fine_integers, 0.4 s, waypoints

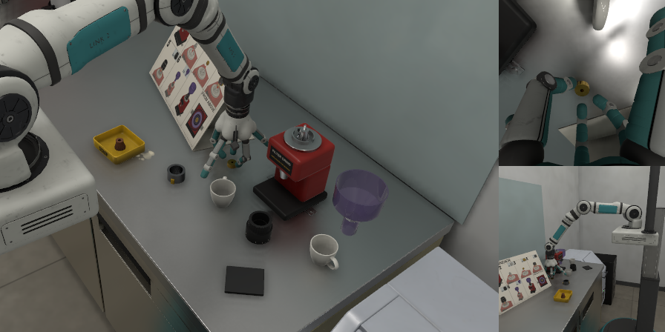R 661 190 34, 0 0 -100, 5 100 0, 37, tips 0 -27 147, 113 -36 129, 16 22 146, -15 21 147, -111 -36 131. Base. Camera -45 -662 975, 50 56 -66, 79 -60 9
66089,18955,3433,-730,-31388,-12,3712,0,-2659,14671,11252,-3646,12907,1559,2171,14633,-1541,2139,14672,-11138,-3602,13063,0,0,0

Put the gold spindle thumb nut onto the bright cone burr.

66052,18919,1667,-562,-31423,16,2205,0,-1793,14676,11260,-3641,12900,1135,1526,14646,-1057,1380,14687,-11316,-3711,12879,-37,-4,2
